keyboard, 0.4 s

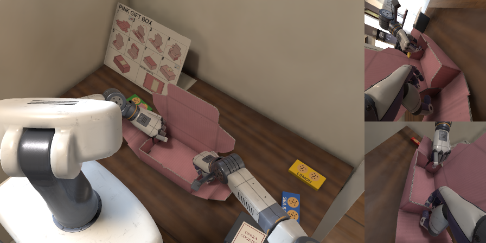R 56 1073 600, 1 100 2, -53 -2 84, 0, tips 16 37 106, 19 51 108, 6 45 63, -10 43 56, -22 42 51. L -102 1052 757, 28 91 31, -80 5 59, 25, tips 15 -20 107, 16 -76 108, 6 -43 73, -10 -40 64, -21 -39 58. Base. Camera 1866, -1 79 61, 100 1 0

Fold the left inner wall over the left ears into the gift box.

L> a24 r50 s2 k15 q3 j1 z4 thumb 2 1 0 middle 0 1 2 ring 0 0 1
